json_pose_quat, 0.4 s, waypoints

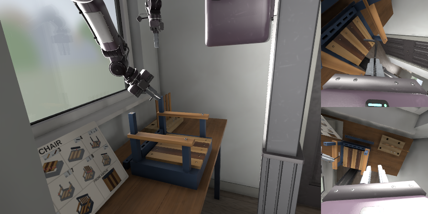R 506 -237 577, 0 0 -100, 41 -91 0, 20. L 366 30 354, -46 -54 -71, -45 -54 71, 4. Base. Camera -60 718 546, 49 -82 -29, -87 -49 -7
{"right": {"position": [0.506, -0.237, 0.577], "rotation": [0.001, 0.978, 0.211, 0.001], "gripper": 0.020}, "left": {"position": [0.366, 0.030, 0.354], "rotation": [0.360, 0.868, -0.317, -0.132], "gripper": 0.004}, "base": [0.000, 0.000, 0.000]}

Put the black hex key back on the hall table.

{"right": {"position": [0.507, -0.240, 0.577], "rotation": [-0.001, 0.977, 0.211, 0.000]}, "left": {"position": [0.365, 0.028, 0.354], "rotation": [0.359, 0.868, -0.317, -0.133], "gripper": 0.000}, "base": [0.070, -0.039, -0.139]}
